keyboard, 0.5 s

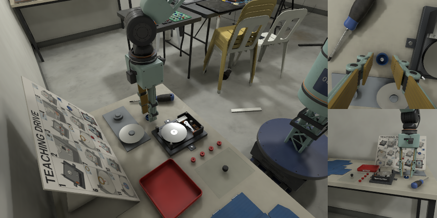R -75 543 569, 0 100 0, 55 0 -84, 46. Base. Camera 1360, -2 68 73, 100 3 0

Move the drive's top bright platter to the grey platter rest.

> d50 r53 s52 z40
